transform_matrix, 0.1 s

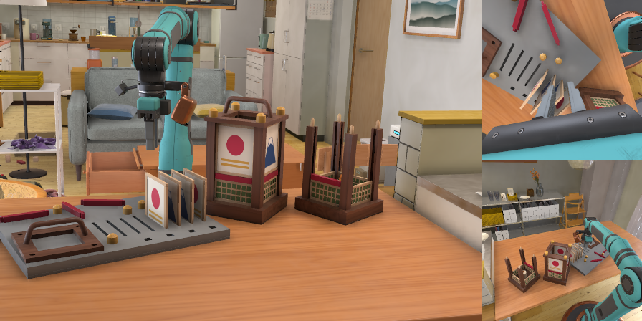R 426 -202 194, 0 1 -100, -84 54 0, 25. Camera 1846 -696 519, -86 45 -24, 46 89 3
matrix: -0.538 -0.843 0.004 0.426 -0.843 0.538 0.006 -0.202 -0.008 0.000 -1.000 0.194; gripper: 0.025

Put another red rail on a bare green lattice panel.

matrix: -0.470 -0.883 0.001 0.395 -0.883 0.470 -0.002 -0.248 0.001 -0.002 -1.000 0.149
